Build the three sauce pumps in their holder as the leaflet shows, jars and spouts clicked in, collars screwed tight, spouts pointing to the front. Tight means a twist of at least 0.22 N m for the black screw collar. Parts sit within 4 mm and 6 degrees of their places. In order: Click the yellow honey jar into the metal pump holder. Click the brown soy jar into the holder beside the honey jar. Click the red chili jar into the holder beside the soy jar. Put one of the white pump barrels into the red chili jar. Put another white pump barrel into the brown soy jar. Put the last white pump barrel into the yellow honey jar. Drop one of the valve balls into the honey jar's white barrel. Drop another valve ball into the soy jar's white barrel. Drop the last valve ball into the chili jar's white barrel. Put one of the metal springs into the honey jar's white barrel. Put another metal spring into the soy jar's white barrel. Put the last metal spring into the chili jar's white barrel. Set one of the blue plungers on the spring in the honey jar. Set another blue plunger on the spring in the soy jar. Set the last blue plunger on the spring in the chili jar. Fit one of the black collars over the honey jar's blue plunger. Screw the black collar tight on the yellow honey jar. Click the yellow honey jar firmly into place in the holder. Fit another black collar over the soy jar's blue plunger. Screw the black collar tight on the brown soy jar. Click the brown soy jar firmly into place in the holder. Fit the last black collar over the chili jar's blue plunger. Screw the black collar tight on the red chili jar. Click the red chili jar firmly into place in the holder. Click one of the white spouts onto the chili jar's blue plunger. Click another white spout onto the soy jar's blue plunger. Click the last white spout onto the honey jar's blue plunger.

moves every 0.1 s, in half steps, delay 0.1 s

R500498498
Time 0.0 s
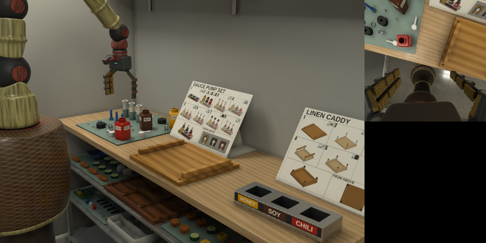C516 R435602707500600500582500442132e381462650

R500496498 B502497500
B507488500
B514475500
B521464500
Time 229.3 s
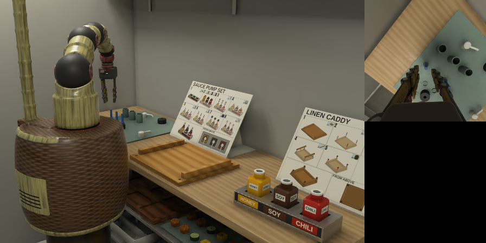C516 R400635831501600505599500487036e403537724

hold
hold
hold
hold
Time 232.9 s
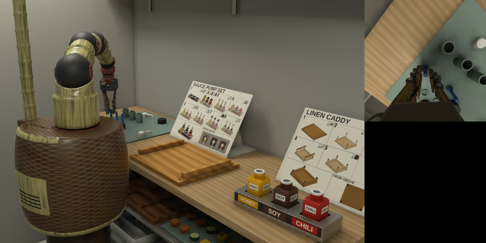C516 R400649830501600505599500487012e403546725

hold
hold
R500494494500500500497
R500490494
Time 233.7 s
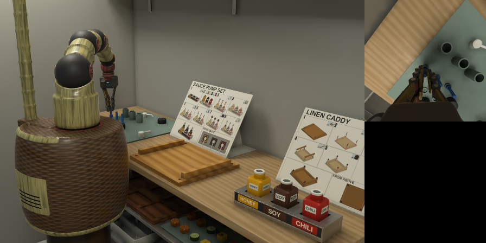C516 R400640830501600505599499487009e404536724

R534416446500506500500
R548444423500508502500
R559464408498510502500
R561472404498510500500
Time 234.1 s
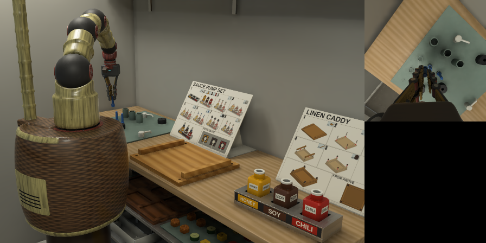C516 R408626818501600506598500482009e408513714

R561478402498510500500
R559478400498510500500
R561476402498512500500
R561476402498512500500
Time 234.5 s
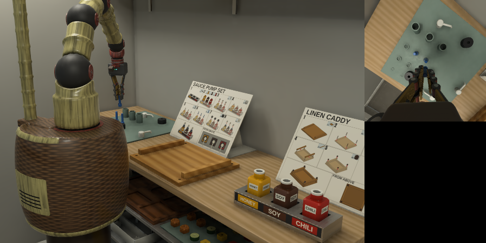C516 R421621798501600506597501475009e414496701

R563478402498510500500
R563480402498510500500
R561480402498510500500
R561482402498510500500
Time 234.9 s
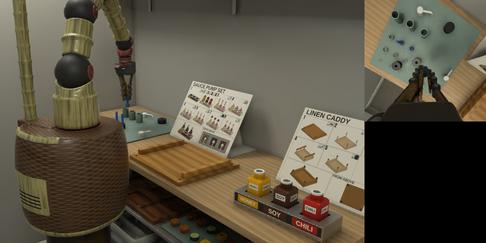C516 R434617777501600506595501467009e420484687

R561484400496510498500
R563486400496512498500
R561488402498512500500
R563490402498510500500
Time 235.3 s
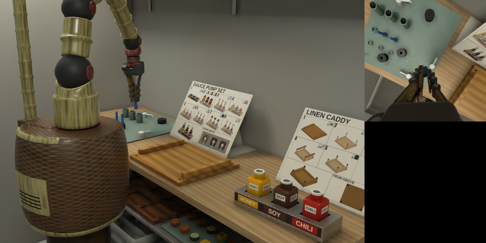C516 R447615757502600505592500460009e425476674

R563494400498510500500
R563494402498512500500
R561494402498512500500
R561492402498510498500
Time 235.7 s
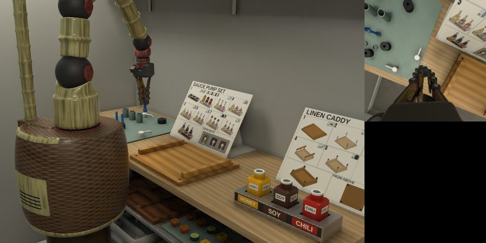C516 R460614737502600505588501453009e429471662

R563492402498510498500
R563492400498510500500
R563494400498510500500
R563494402498510498500
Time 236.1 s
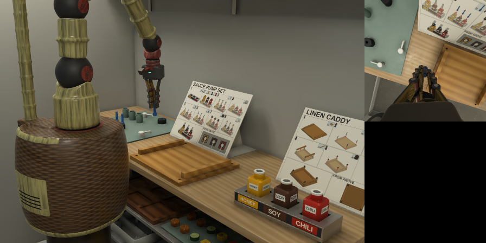C516 R473613716502600505585501447009e432467651

R563494402498512498500
R563492402498512498500
R563494402498510500500
R563494402498510500500
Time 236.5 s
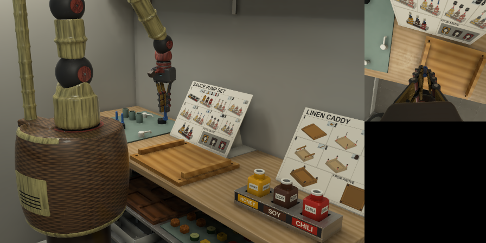C516 R486612696503600505580501440009e435465642

R565494402498512498500
R565492402498512498500
R563494402498510498500
R563494402498510498500
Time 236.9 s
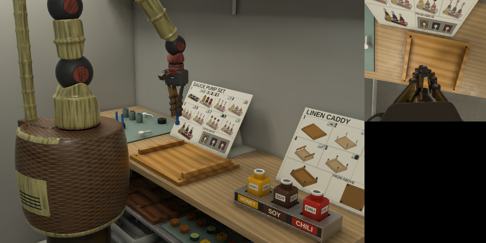C516 R500611675503600505575501434009e439465634

R563494402496510498500
R563492402496510498500
R563492402498512500500
R563492402498512500500
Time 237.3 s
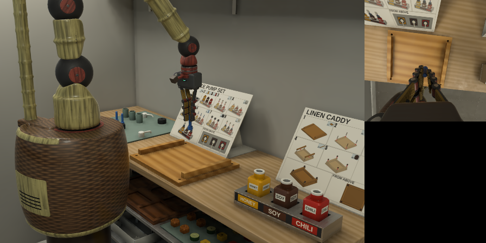C516 R513611655503600505570501428009e444465627

R563494402498510498500
R563494404496510498500
R561494404496512498500
R561492404498512498500
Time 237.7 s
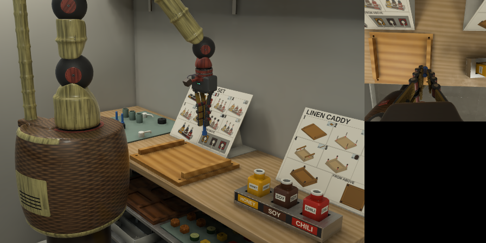C516 R526610634503600504564501423009e451467621

R561492402498510498500
R563492402498510500500
R563494402498510500500
R561494402498510498500
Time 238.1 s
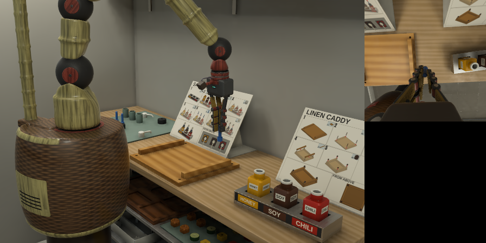C516 R539609614503600504558502418009e460471613

R561494402496512498500
R561492404496512498500
R563492404498510498500
R563494404498510498500
